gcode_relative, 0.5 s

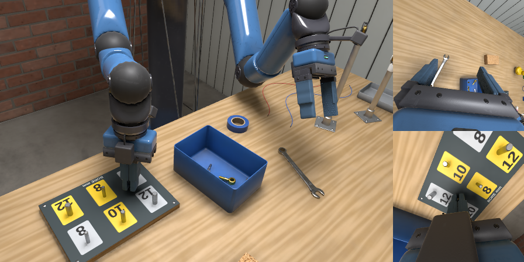R 723 -64 38, 17 -4 -98, -20 -98 0, 6. L 662 327 190, 63 12 -77, 54 -78 32, 94. Camera 1185 14 548, -78 9 -62, 6 100 7

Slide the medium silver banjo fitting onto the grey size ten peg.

T1 G91 G1 X0.7 Y-0.1 Z-9.0 A0.0 B0.0 C0.0 S0.0
